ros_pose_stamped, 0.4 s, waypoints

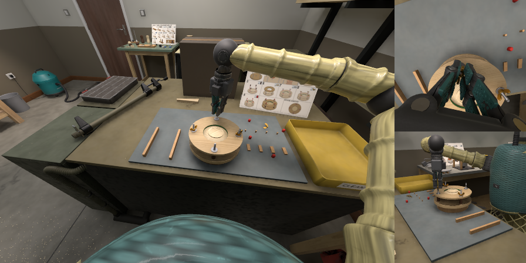R 655 -16 168, 0 1 -100, -51 -86 -1, 11. Camera 132 11 517, 72 10 -69, 13 -99 0
pose: {position: {x: 0.6549, y: -0.0162, z: 0.1683}, orientation: {x: -0.965, y: 0.262, z: 0.002, w: 0.004}}
gripper: {position: 0.0107}

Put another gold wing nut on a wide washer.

pose: {position: {x: 0.6544, y: -0.0161, z: 0.1473}, orientation: {x: -0.965, y: 0.262, z: 0.001, w: 0.004}}
gripper: {position: 0.0069}
